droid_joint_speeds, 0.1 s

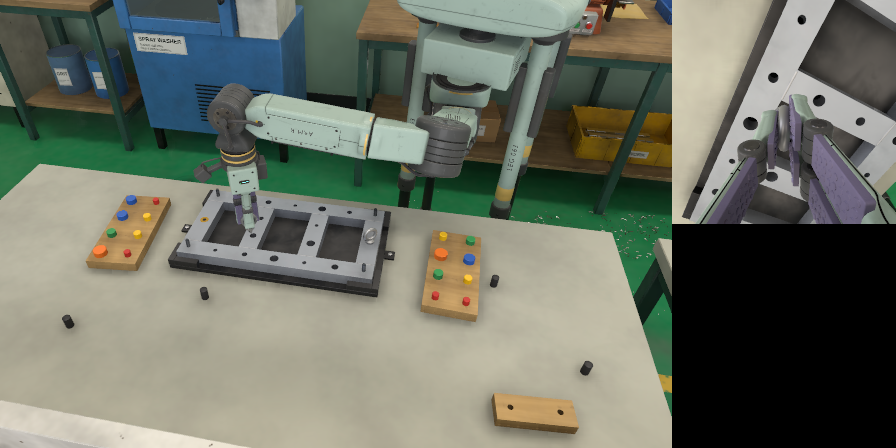R joints -16 111 85 87 69 96 -27, 692 -271 123, -1 1 -100, -72 -70 0, 7. Torso joints 573. Base. Camera 1320 262 806, -67 -35 -66, -47 88 1

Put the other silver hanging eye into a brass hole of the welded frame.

[0.61, -0.02, 0.17, -0.41, 0.02, -0.04, -0.31, 1.00, 0.002, 0.000, 0.000, 0.00]
